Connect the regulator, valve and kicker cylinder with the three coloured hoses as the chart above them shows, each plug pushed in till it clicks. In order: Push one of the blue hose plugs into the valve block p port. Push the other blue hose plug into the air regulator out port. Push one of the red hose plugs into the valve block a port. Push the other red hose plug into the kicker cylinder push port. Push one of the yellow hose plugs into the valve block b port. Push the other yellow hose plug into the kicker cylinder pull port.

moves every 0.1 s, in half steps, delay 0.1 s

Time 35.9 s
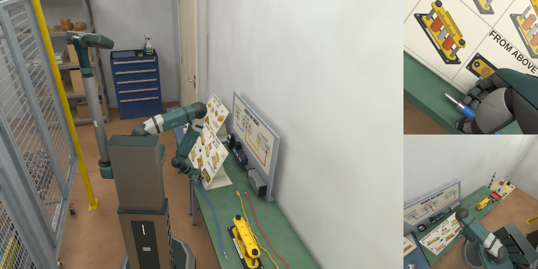C532 R489807600501600508597497526025t515527625i524566626m506567625e496675598

hold
R500502500
R500504500
R500508500
R500508500
R500500500
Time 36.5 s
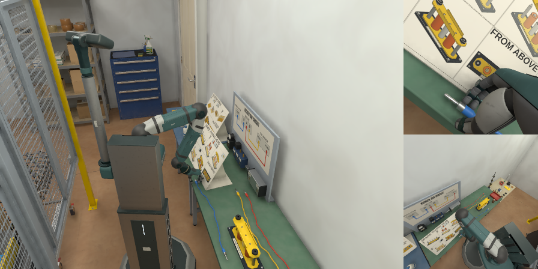C532 R488808600500600508597498526025t515527625i524566626m506567625e496676598

hold
hold
hold
hold
Rt499500499
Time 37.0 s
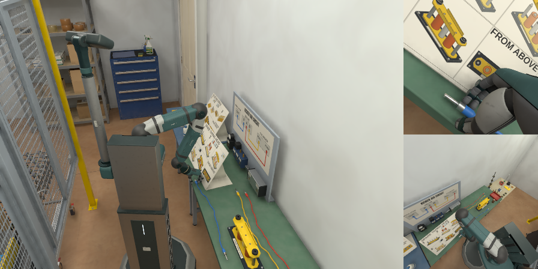C532 R488808600500600508597497526025t515527625i524566626m506567625e496676598

hold
hold
R501502502
R505504503500498500500
Rt500500501
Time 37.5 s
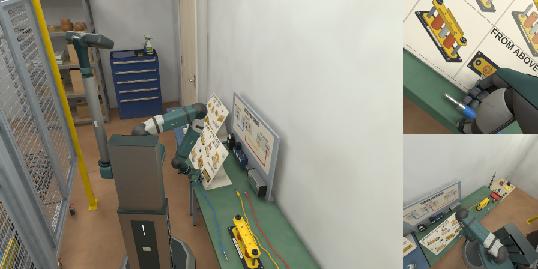C532 R489808600500600508596497526025t515527624i524566626m506566625e496676598

Rt501500501
hold
R502504500t501501500
Rt501504500i500497500m500498500
R502504500500500498500t501506500i500494500m500495500
